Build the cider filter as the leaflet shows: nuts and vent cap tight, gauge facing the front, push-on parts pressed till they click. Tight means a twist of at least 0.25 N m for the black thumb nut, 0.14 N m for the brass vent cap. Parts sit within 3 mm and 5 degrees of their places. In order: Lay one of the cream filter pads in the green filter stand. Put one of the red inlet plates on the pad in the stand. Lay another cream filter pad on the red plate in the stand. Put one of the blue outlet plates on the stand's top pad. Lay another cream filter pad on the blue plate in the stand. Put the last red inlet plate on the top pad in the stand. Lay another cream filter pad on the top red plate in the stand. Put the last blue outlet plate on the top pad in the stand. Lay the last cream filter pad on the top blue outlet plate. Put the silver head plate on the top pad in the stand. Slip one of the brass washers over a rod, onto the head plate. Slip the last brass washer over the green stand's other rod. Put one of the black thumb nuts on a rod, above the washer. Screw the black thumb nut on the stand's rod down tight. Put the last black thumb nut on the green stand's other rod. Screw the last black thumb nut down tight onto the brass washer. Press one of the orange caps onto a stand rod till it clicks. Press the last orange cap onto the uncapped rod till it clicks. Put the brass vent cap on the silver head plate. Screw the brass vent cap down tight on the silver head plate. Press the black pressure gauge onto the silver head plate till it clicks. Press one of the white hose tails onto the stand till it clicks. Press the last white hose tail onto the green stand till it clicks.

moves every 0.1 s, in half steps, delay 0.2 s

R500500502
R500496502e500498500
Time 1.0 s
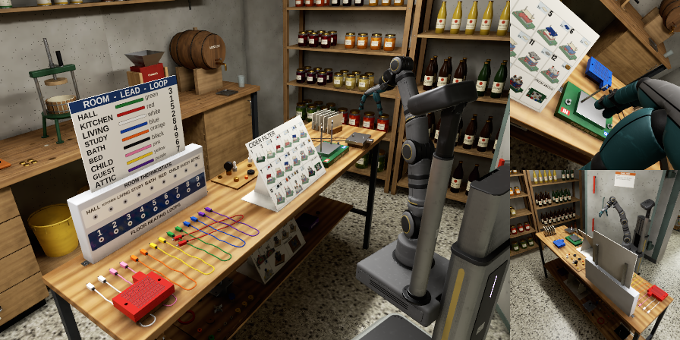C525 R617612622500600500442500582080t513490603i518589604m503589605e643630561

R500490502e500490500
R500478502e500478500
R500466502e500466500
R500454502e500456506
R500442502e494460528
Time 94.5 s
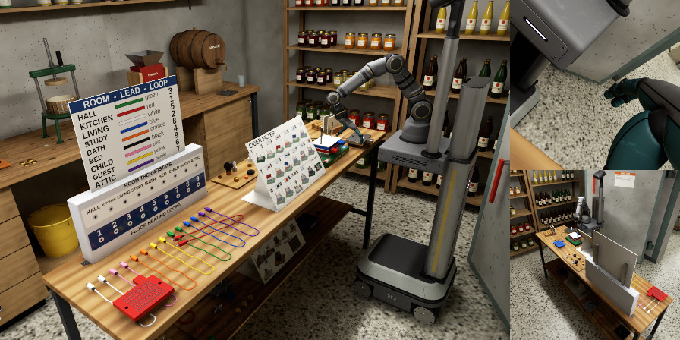C525 R615670689498600502578503438080t512475594i517604595m504605596e661584707

hold
R502500502
hold
hold
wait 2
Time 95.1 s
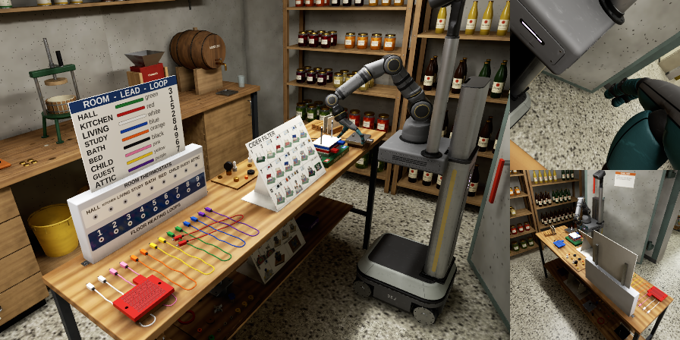C525 R616671688500600500579500438080t513475594i517604595m504605596e660584708

B500504500
B500508500
B500513500
B500517500
B500522501
B500526501
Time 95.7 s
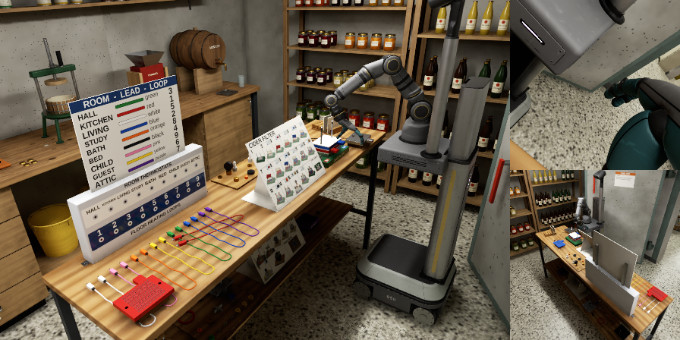C525 R614671686500600500578500438080t513475594i517604595m504605596e658584704

B500530501
B500534500
B500539500
B500543501
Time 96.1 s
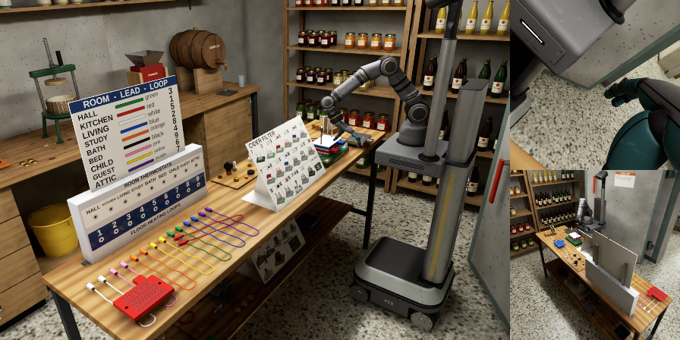C525 R607671677500600500579500438080t513475594i517604595m504605596e651584695

B500546501
B500550501
B500554501
B500557501
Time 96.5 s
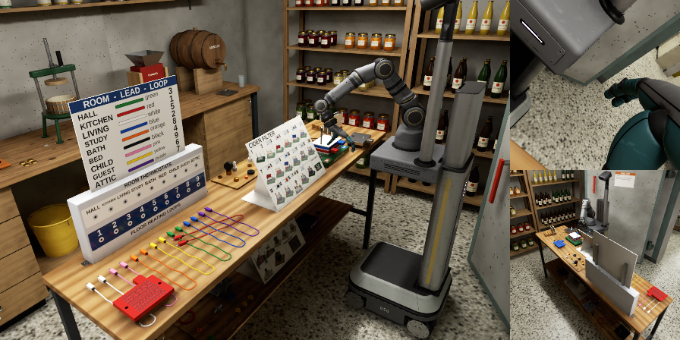C525 R597671663500600500579500438080t513475594i517604595m504605596e640584680

B500560501
B500563501
B500566501
B500568501
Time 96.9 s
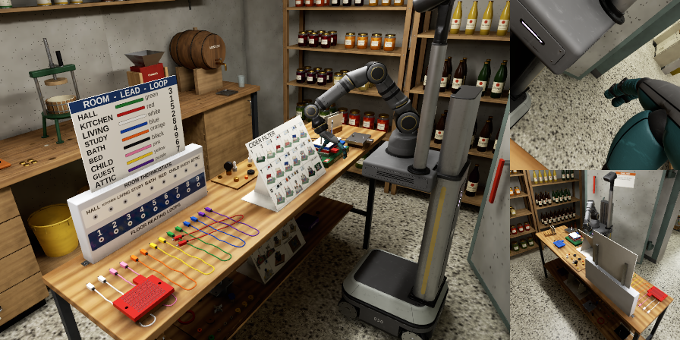C525 R583671644500600500579500439080t513475594i517604595m504605596e625584661

B500571501
B500573501
B500575502
B500577502
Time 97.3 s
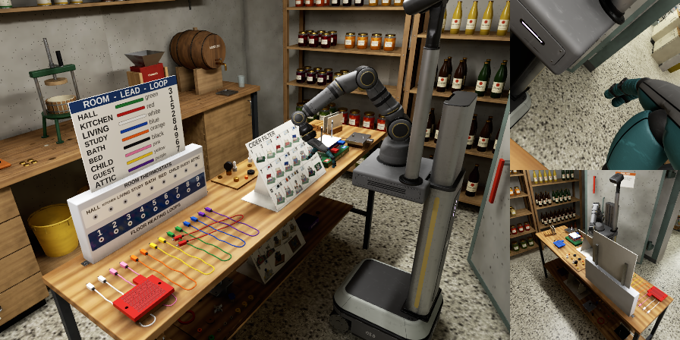C525 R566671621500600500579500439080t513475594i517604595m504605596e608584638

B500579501
B500580501
B500580501
B500581502
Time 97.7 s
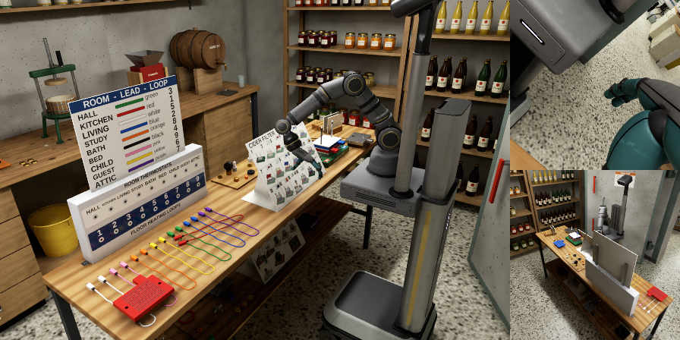C525 R547671596500600500579500439080t513475594i517604595m504605596e589584612

B499582502
B499582502
B500582501
B500582501
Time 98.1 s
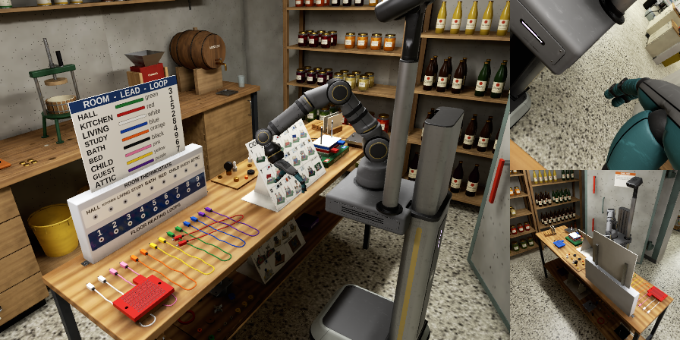C525 R528671569500600500580500440080t513475594i517604595m504605596e570584585

B500581501
B500580501
B500579501
B500578502
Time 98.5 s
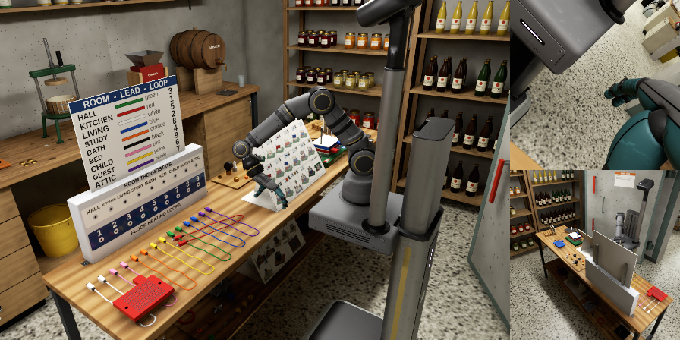C525 R509671542500600500580500440080t513475594i517604595m504605596e551584559

B500577502
B500575501
B500573501
B500571501
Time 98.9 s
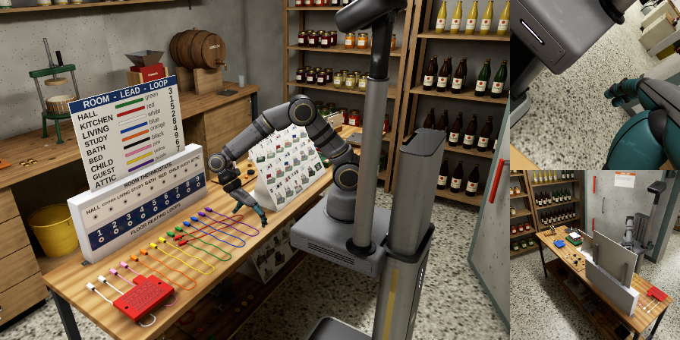C525 R490671516500600500580500440080t513475594i517604595m504605596e532584533

B500568501
B500566501
B500563501
B500560501
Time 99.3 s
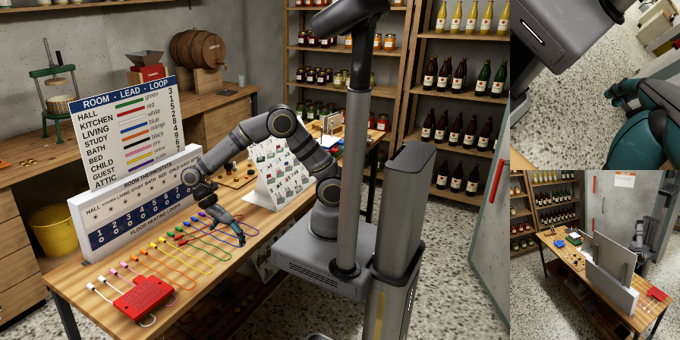C525 R474671493500600500580500440080t513475594i517604595m504605596e516584511

B500556501
B500553501
B500550501
B500546501
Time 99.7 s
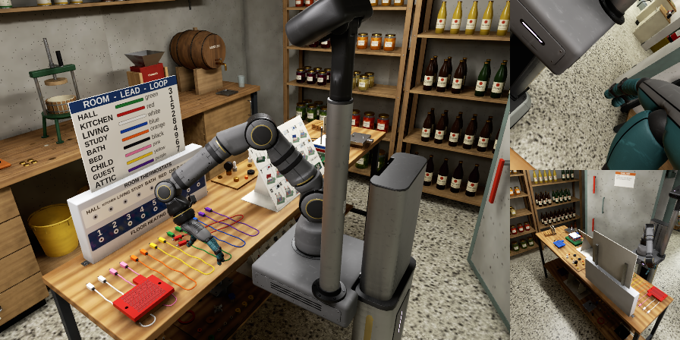C525 R460671473500600500580500441080t513475594i517604595m504605596e503584492

B500542501
B500538501
B500534501
B500530501
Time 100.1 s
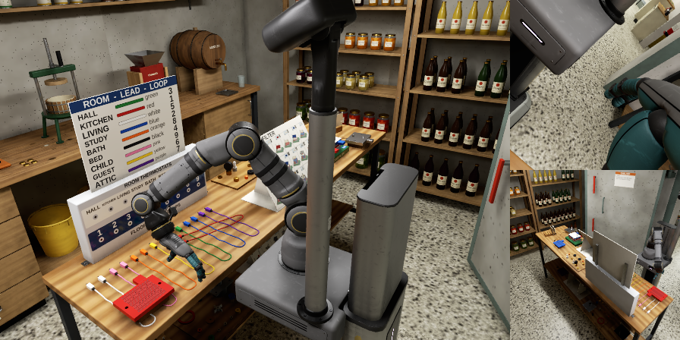C525 R449671458500600500581500441080t513475594i517604595m504605596e492584477

B500526500
B500521500
B500516500
B500512500
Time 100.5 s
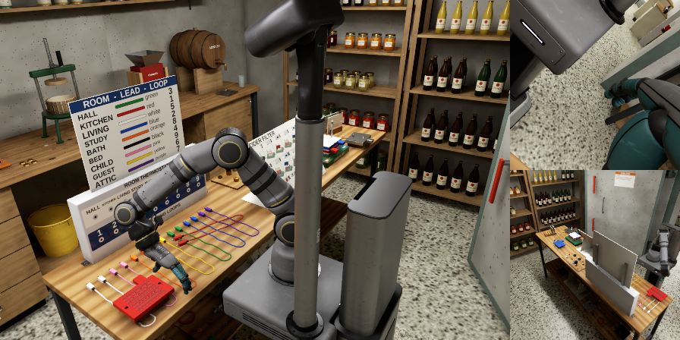C525 R443671448500600500581500441080t513475594i517604595m504605596e486584468

B500508500
hold
hold
hold
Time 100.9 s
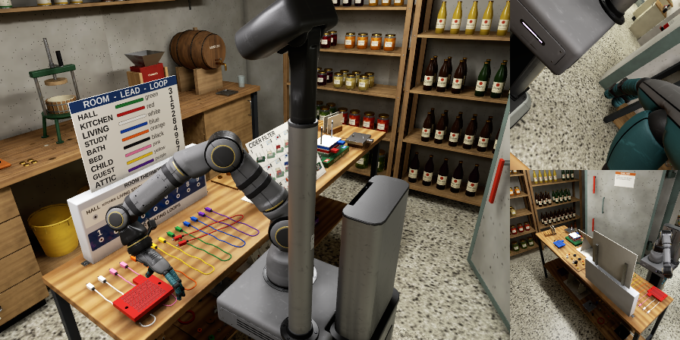C525 R440671445500600500581500441080t513475594i517604595m504605596e484584465

hold
hold
R492496512
R480496524
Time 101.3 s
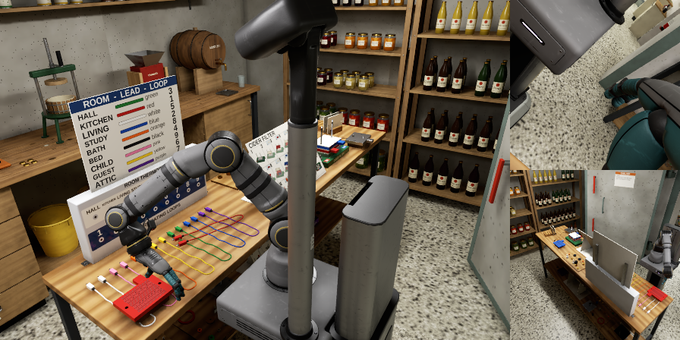C525 R440671445500600500581500441080t513475594i517604595m504605596e484584465

R454502544500502500500
R429512557500504500500
R413536565
R411554561
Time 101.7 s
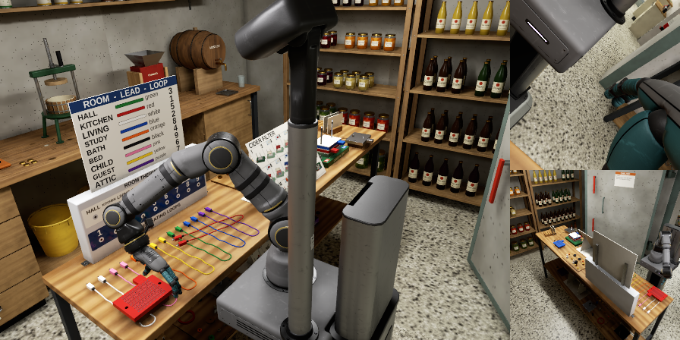C525 R435671449500600500580500441080t513475594i517604595m504605596e480588467

R430558545500502500500
R452548527
R476528514
hold
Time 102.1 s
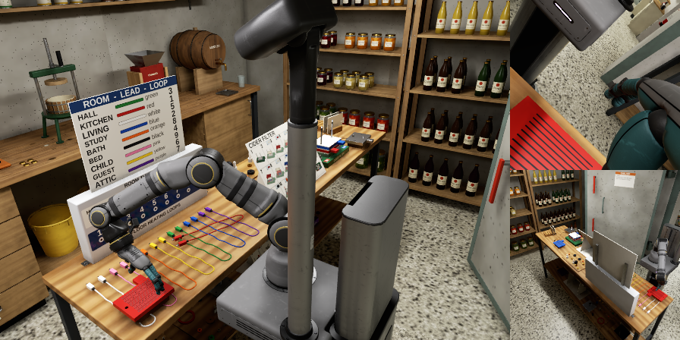C525 R421679458501600500579499439080t513475594i517604595m504605596e469601471

hold
hold
hold
hold
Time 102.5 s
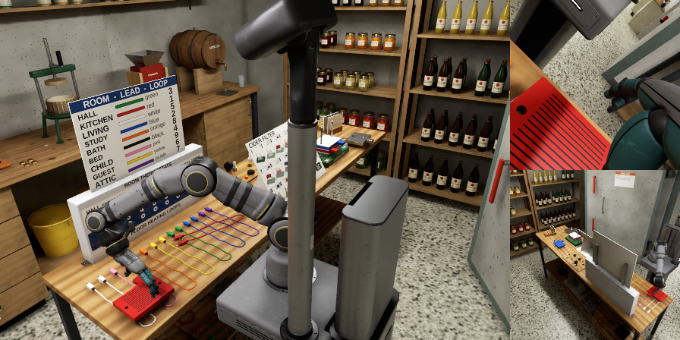C525 R419681459500600500579500439080t513475594i517604595m504605596e468603471

hold
R500498500
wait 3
R502506502t500501501i500495503m500497502
R502516502500500502500t500503502m500495503
R504532504t500503502
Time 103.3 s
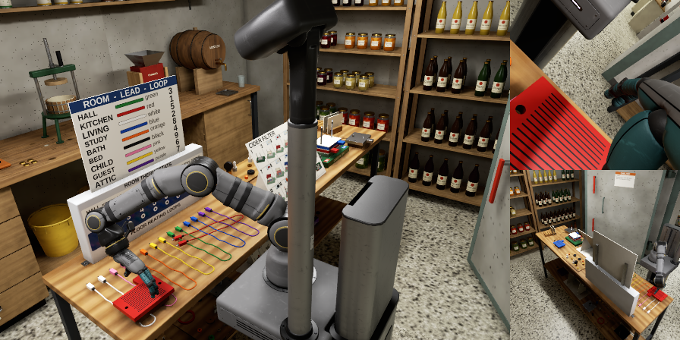C525 R419681458500600500579500439080t513475594i517604595m504605596e468603471

R504544504t500503502
R504550504t500501501i500498501m499500500
R502548502t500508504i500492503m500497501
R500534502t500501501i501500500m500500501
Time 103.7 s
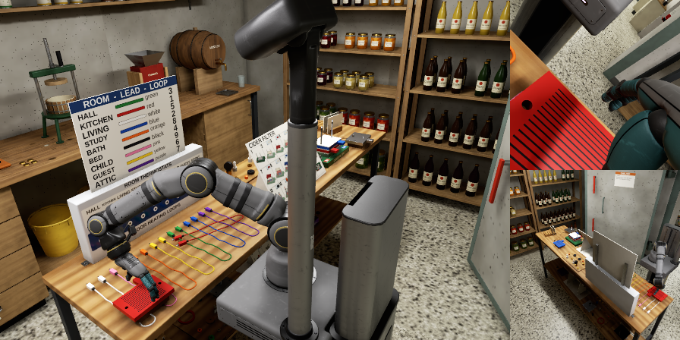C525 R420687459500600500579500439080t513478597i517599598m504600599e467606471

R500520502t500507503i500496502m500497501
R502508502t500509503i500495502m500496501
Rt500498499i500503499m500501500
Rt500495498
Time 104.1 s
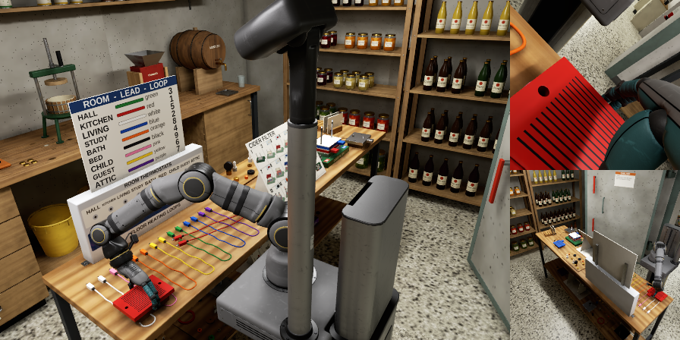C525 R419693459500600500579500439080t513482599i518596600m503598600e465608472

Rt501494498i500505498
R500500500i500502499
Rt501498500i500494504m500493505
Rt500504503i500491505m500489504
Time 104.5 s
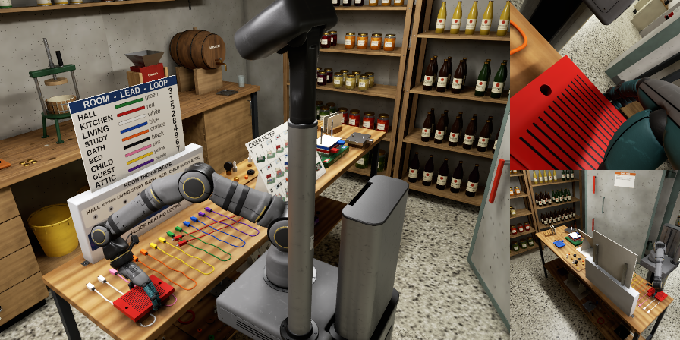C525 R420693459500600500579500439080t513478598i518600598m503600600e465608472

Rt500512506i500490505m500488504
Rt498515505i500496502m500489502
Rt496520506i500485505m500486502
Rt493521506m500485502
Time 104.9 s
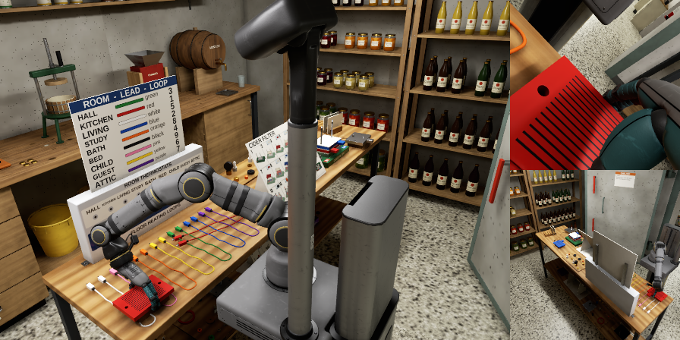C525 R420693459499600500579500439080t513480599i518595601m503592604e465608471

Rt493519505i500484505
Rt497520506i500487504
Rt502521507i500489503m500487501
Rt505521507
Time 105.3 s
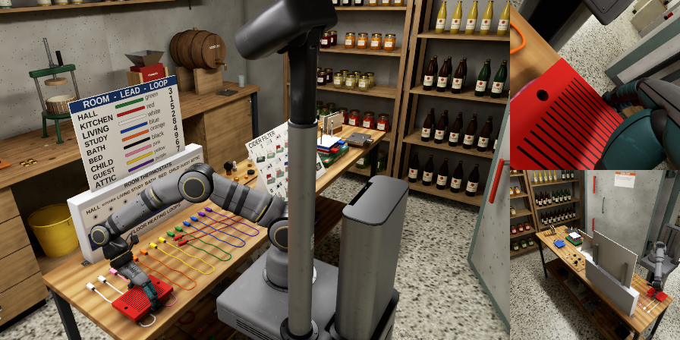C525 R420693459500600500579500439080t508480599i518592603m503590604e465608472

hold
hold
R502496502
R500492502500502502500
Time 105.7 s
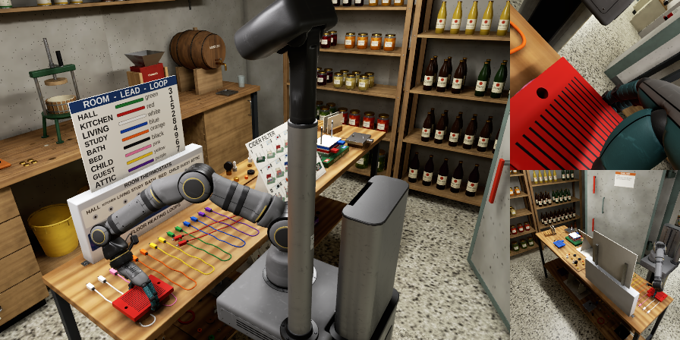C525 R420693459500600500579500439080t512480599i518592602m503590604e465608471

R500480500500510502500
R496466496500522500500
R490452490500540500500
R484442482500558500500e524460500
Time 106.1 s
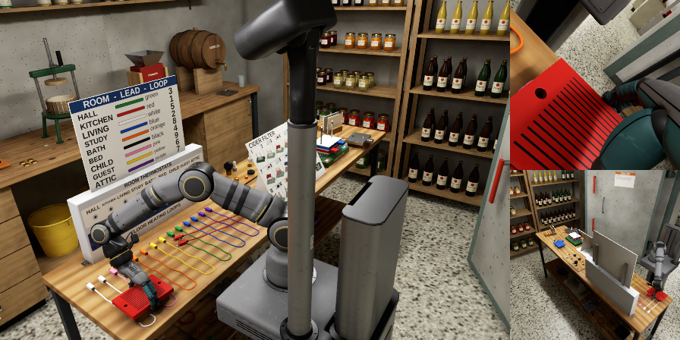C525 R419690458499600500576500435080t513481599i518592602m503590604e466606472

R474432472498572500500e530452496
R468424462498582500500
R460418454498586500500
R459414452498586498500
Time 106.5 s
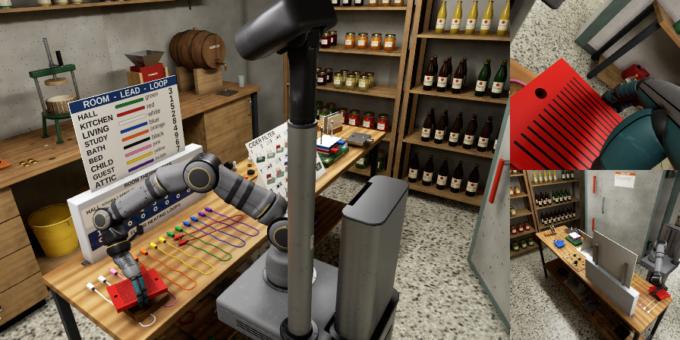C525 R416680454500600500547500412080t513481599i518592602m503590604e471599472

R459412452496586498500
R460410454496586500500
R466412458498586500500
R472416466498586500500
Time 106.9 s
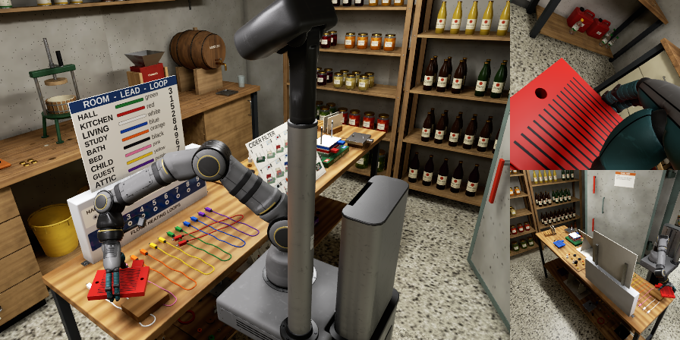C525 R408666445500600499497499400080t513481599i518592602m503590604e478590469

R482420478498586500500
R490426488498586500500
R502432500498586500500
R512438510498586500500
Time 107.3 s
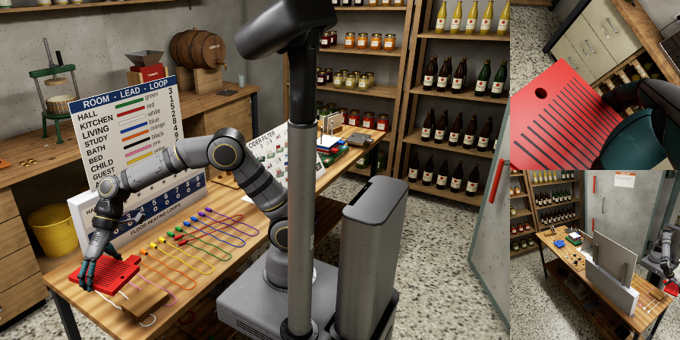C525 R405652440500600499449499414080t513481599i518592602m503590604e490580464

R522444524498586500500
R532450534498586500500
R542460544498586500500
R547466553498586500500
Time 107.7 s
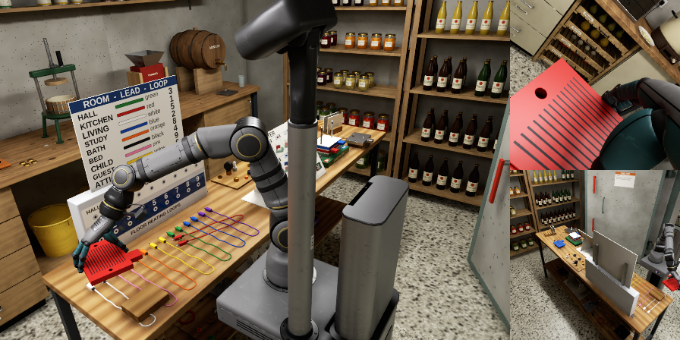C525 R407643443500600498413499450080t513481599i518592602m503590604e504574461

R553472561498586498500
R555478565498586498500
R555482565500586498500
R553486563500586498500
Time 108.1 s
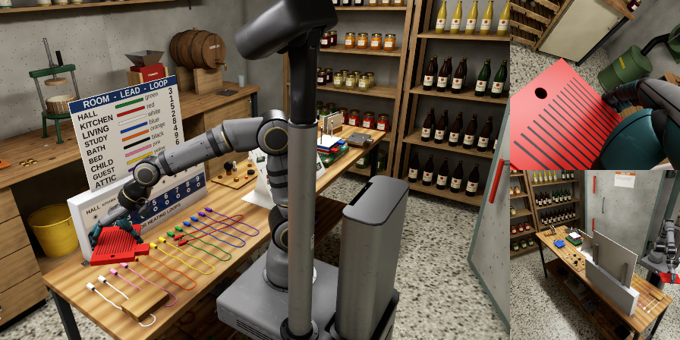C525 R416638452499600497400499499080t513481599i518592602m503590604e518571461

R547486559500582498500
R541488550500576498500
R530490538500558498500
R520492526502540498500
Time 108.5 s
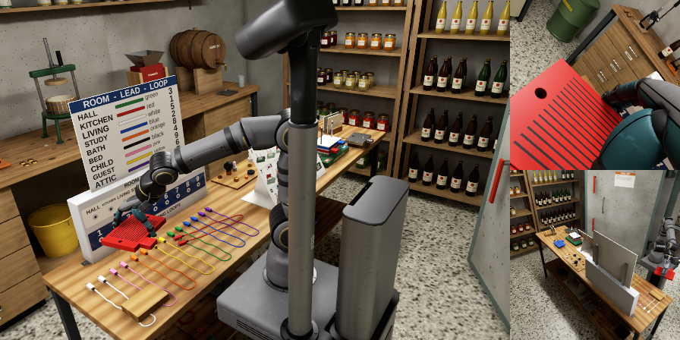C525 R424636462497600497411499545080t513481599i518592602m503590604e526571460

R510496514502522498500
hold
hold
R500498504
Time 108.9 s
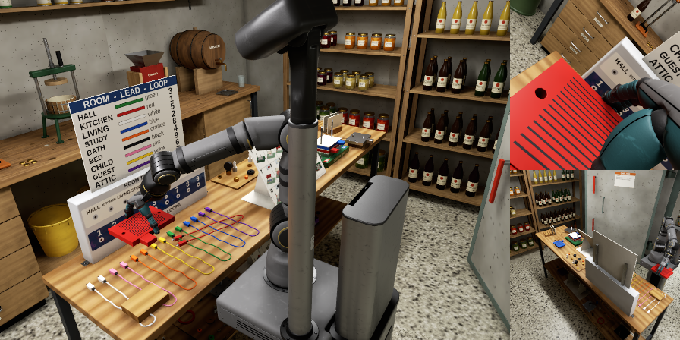C525 R426635465497600498420499561080t513481599i518592602m503590604e527571460

hold
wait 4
B500496500
B500492500
B500487500
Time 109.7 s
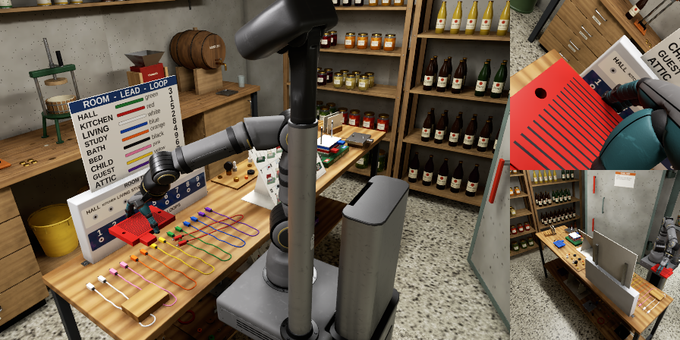C525 R426635465498600498421499561080t513481599i518592602m503590604e527571460

R502498504 B500482500
B500477500
B500473500
B500469500
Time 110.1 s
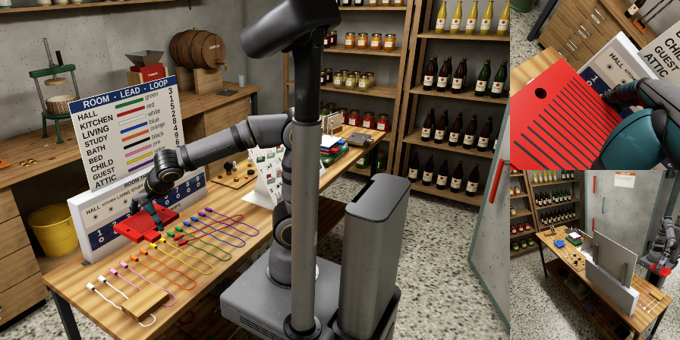C525 R430635469498600498421499561080t513481599i518592602m503590604e531571466

B500465500
B500461500
B500457500
B500452500
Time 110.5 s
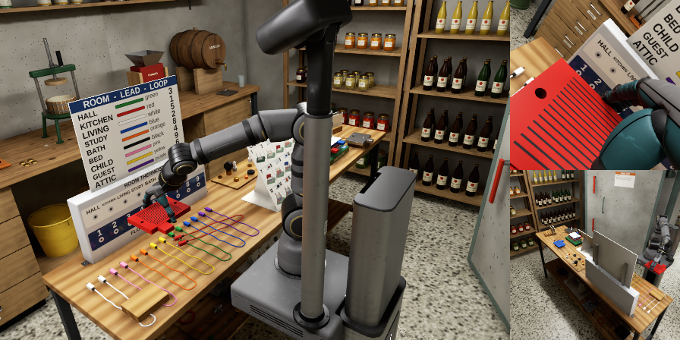C525 R437635480498600498421499561080t513481599i518592602m503590604e538571477

B500449500
B500445500
B500442499
B500438499
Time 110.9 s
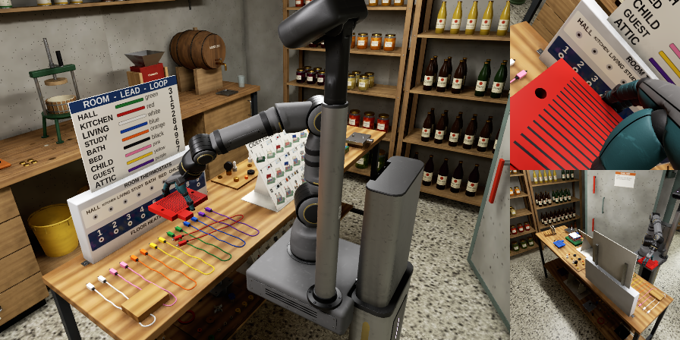C525 R448635496498600498421499561080t513481599i518592602m503590604e550571493

B500436500
B500433500
B500430500
B500428500
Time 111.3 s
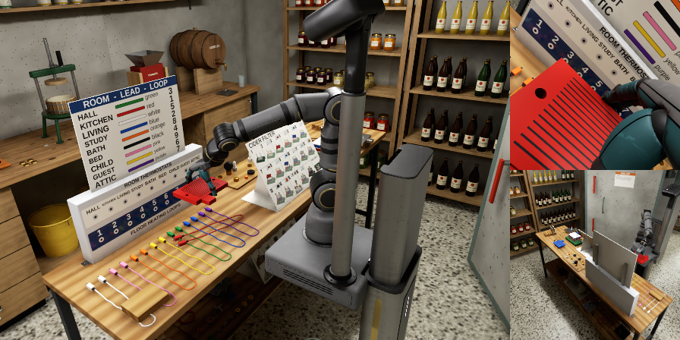C525 R463635517498600498421499561080t513481599i518592602m503590604e565571514

B500426500
B500424500
B500422500
B500421500
